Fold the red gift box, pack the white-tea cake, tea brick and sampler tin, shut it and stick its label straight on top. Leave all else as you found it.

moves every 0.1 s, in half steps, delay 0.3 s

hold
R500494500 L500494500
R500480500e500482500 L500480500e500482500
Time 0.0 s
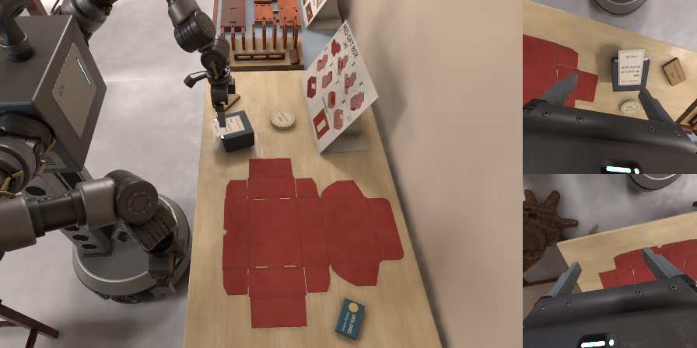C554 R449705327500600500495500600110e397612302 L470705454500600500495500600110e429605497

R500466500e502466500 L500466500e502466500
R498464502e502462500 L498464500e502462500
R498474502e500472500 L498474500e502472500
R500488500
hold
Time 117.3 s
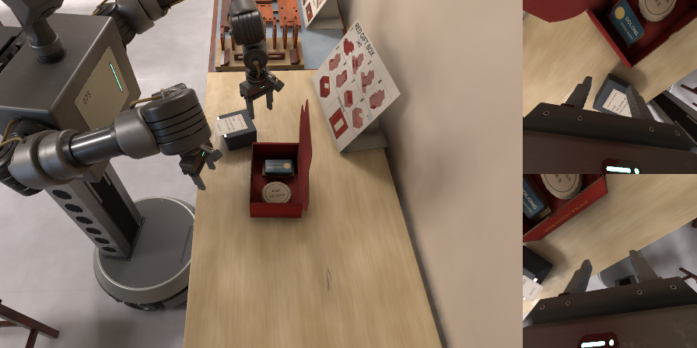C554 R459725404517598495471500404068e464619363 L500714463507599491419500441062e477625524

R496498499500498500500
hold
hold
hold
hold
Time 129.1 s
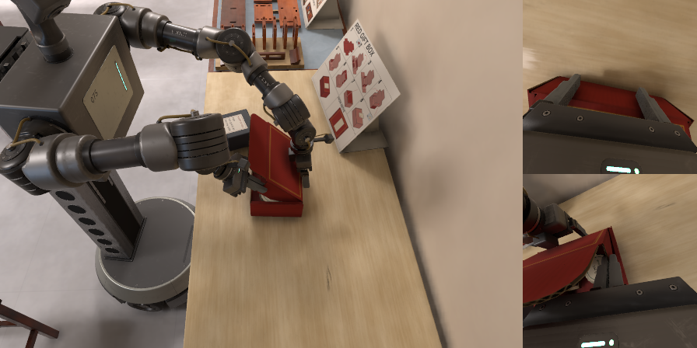C554 R503723393575567498491507401002e472630360 L537746425517599499499500400100e483655464

hold
hold
R500500500500500500516
hold
hold
hold
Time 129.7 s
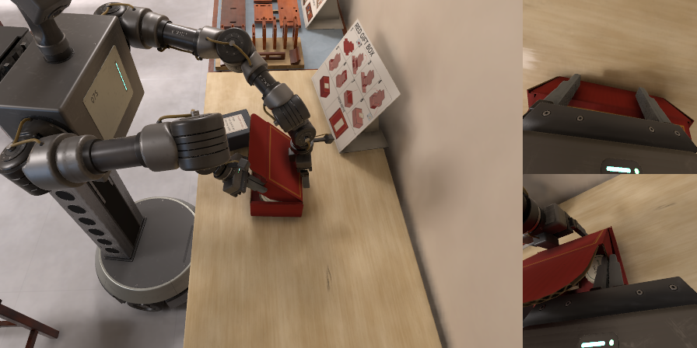C554 R503723393575567498491507401002e472630360 L537746425517599499499500400100e483654464

hold
R486488500e494474519 L498504500
R466470501500500502500e484446547 L496510501
R452452500491490505500e477428537 L494512501
R446442501477476511504
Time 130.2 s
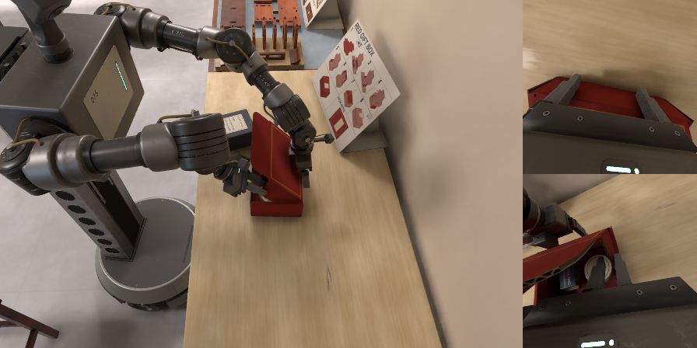C554 R503723393575567498491507401018e472628362 L538746425517599500499500400100e483654464

R450438501468462516500
R457438498460454521506
R464440499453448522500
R466442504453446524504
R488442530466460519500
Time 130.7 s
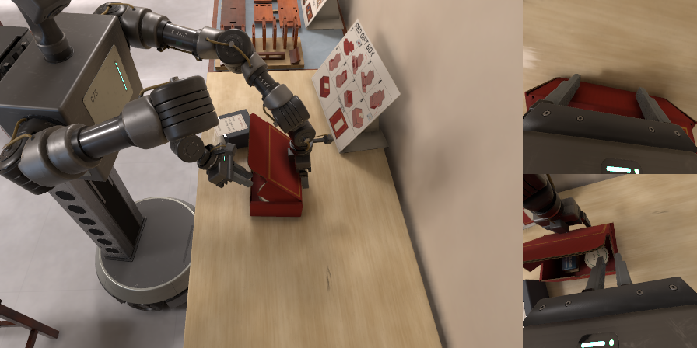C554 R490709394568573501512490401024e464609360 L537747425516599500499500400100e483655464

R516446560485480508500
R530456571e483474539
R529466563
R520478542
R508492515500500500503
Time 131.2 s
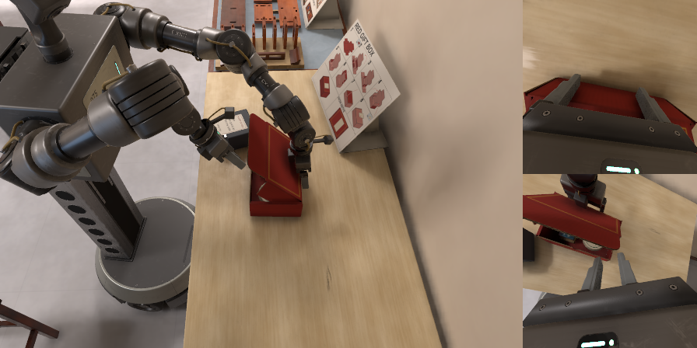C554 R488694402557582499546467417028e457597359 L537748425516599500499500400100e483655464

hold
hold
hold
hold
hold
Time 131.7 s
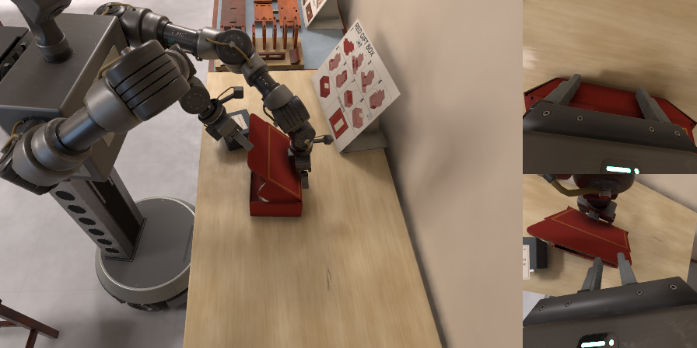C554 R491691409557582499546467418028e456596362 L537748425516599500499500400100e483655464

hold
hold
R502514502
R506526501
R512530500
R514526500
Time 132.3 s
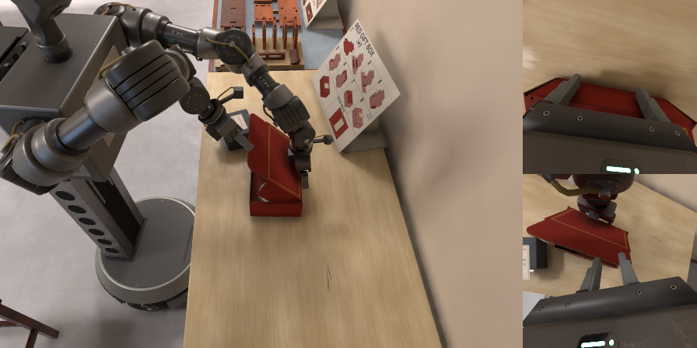C554 R491691409557582499546467418031e457597363 L537748425516599500499500400100e483655464

R506520499
R502520500
R498526500
R498530498
R498536500
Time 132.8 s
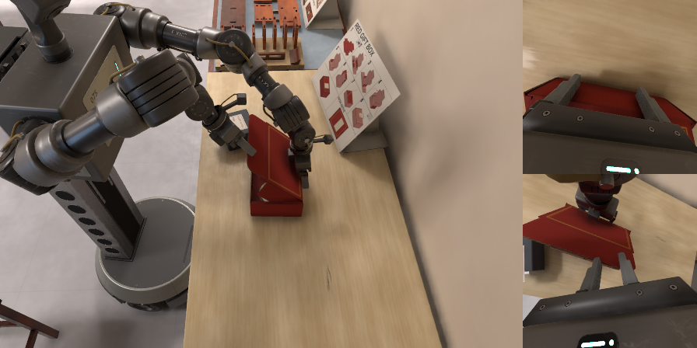C554 R492697409557582499546467418031e460601363 L537748425517599500499500400100e483656464

R500542500
R502546500
R506544499
R510544499
R512542500
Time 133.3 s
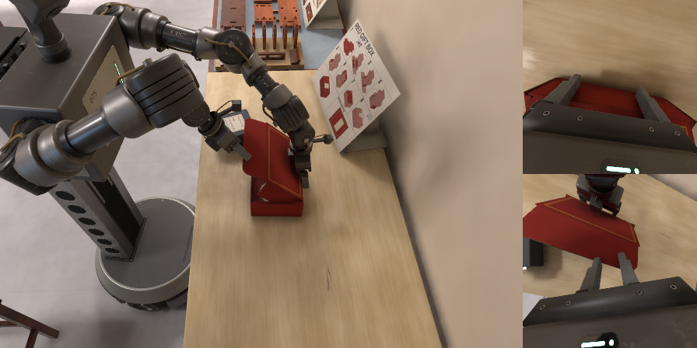C554 R489704409556583500547468418031e463606367 L537747425517599500499500400100e483656464

R514540500
R514538500e514530512
R514534498e511526509
R514530498500500500500e510526501
R510530499501500508500
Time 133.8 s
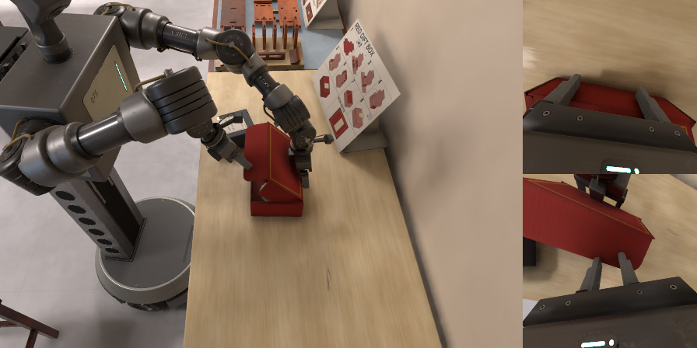C554 R490715409557582499547467418031e467615370 L537747425516599500499500400100e483655463

R508530499500500518500
R506532499499500524500
R506532499501500524500
R504532499501500524500
R502532500501500524500
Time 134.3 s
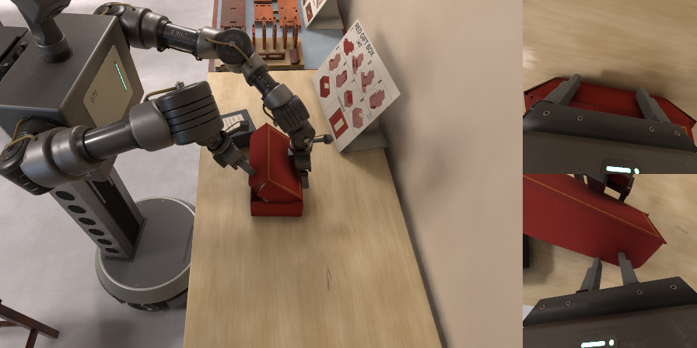C554 R492722409550587499549471418031e470621366 L537747425517599499499500400100e483655464

R498534498501500520500
R492538499500500516500
R490540499500500512500
R490540499501500510500
R494526499501500506500
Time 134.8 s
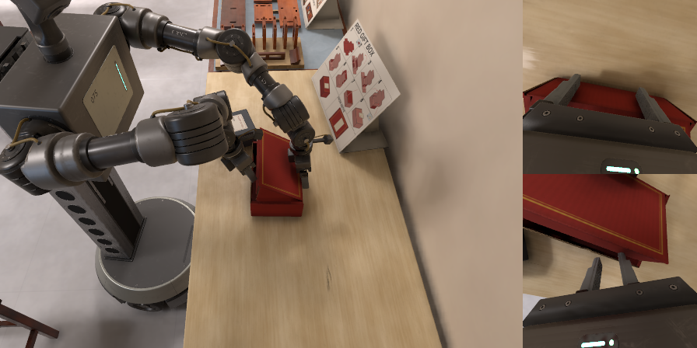C554 R491731409531595499554482418030e472628361 L537748425517599499499499400100e483655464

hold
hold
hold
R481494496 L502470502
R460486489e496478497 L501438504502500500486
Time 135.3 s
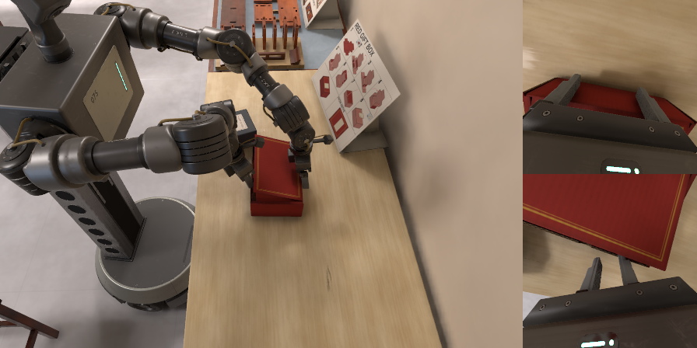C554 R489737409526597499555485418030e473632361 L537748425517599499499499400100e483655464

R449472466 L484414500500498502500
R446458443 L458414489499498506460
R450450424 L429428481500500512462
R459452417 L404452476500500516460
R468460430 L391480482501500520473
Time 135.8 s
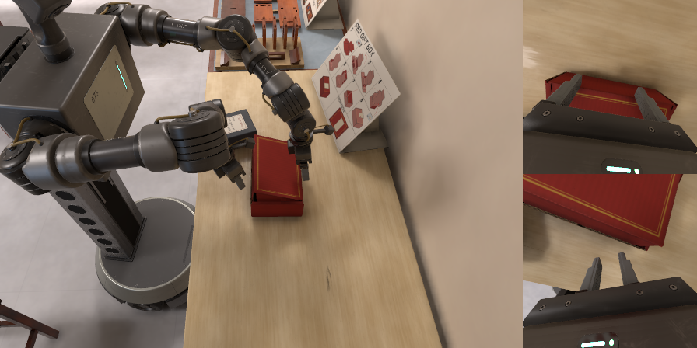C554 R480731402526597500555485418031e471626356 L533732425515599499500499400082e484643468

R477470449 L392502492501500520481e503488520
R488484473 L423528500500500514500e504506512
L458544502501500508496
R500500500 L482546500
L490540499
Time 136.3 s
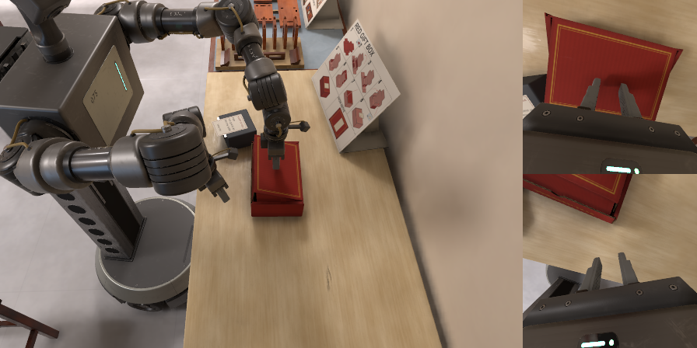C554 R472722386526597500555485418031e465618340 L508728421502600500500500400034e485638474

L496528501
L498518500
L498514500
L498512500
L500508500
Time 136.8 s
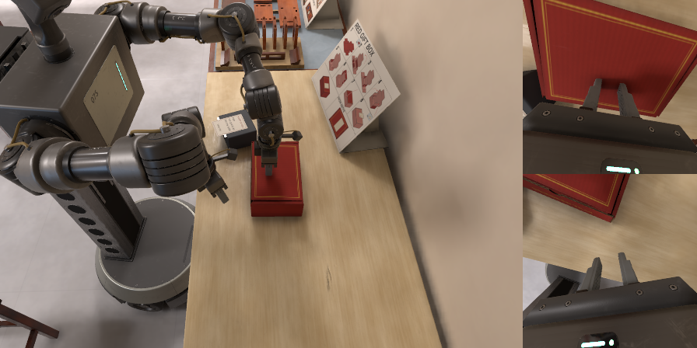C554 R472722386526597500555485418031e465618340 L506737421500600500500500400030e485643473

hold
hold
R492506529515504504500e501510490 L502478498
R482514563531510508500e505528479 L509452495
R472520594550514510500e511560464 L529430488
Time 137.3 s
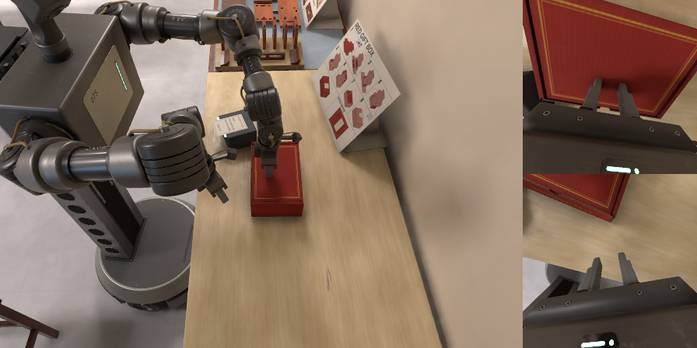C554 R472722386526597500555485418031e465618340 L506738421500600500500500400030e485644473

R465522616564516508500e514594454 L546420480
R462520626569516505500e514622454 L549430477
R464518626569516503500e509652459 L540452481500500500500
R467516628570516495500e499686462 L523472489
R468514623567516487500e476716469
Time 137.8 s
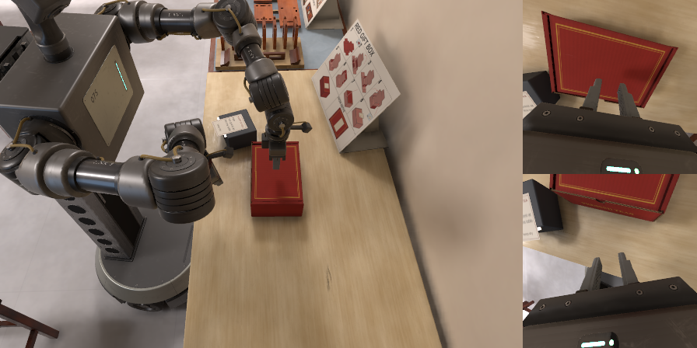C554 R465727412522589540544527415031e468636332 L514721417500600500500500400030e482634467

R472510605558516484500e448726473 L500500502
R477506586550514483500e417726481
R482506575546512484500e391722498
R483506569542512482500e374708523
R486506562536514481500e372674541
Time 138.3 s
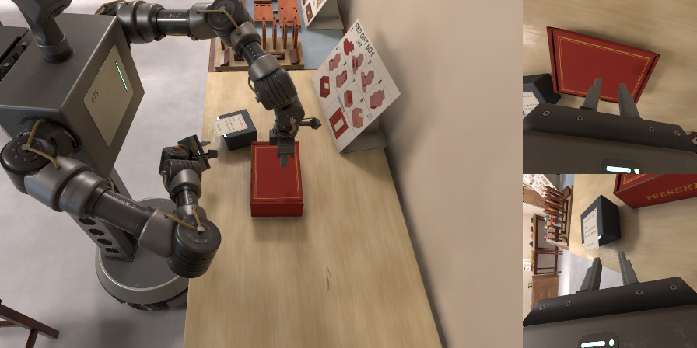C554 R457730442536553577539566436031e461688327 L517718416500600500500500400030e481633464

R491504541524510485500
R496502517
hold
hold
hold
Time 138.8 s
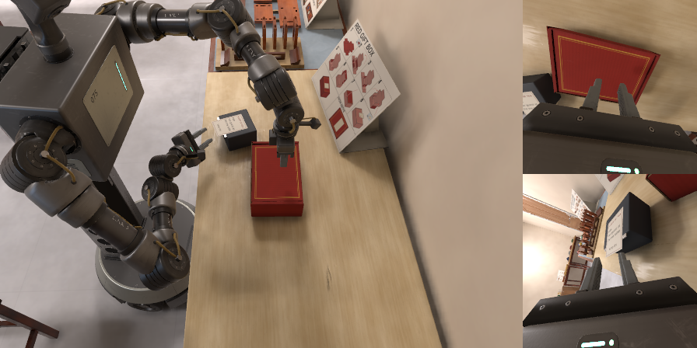C554 R454731455547528584543575450031e438722334 L517718416500600500500500400030e481633464

hold
hold
hold
R500506502511502511500
R501512504525504521500
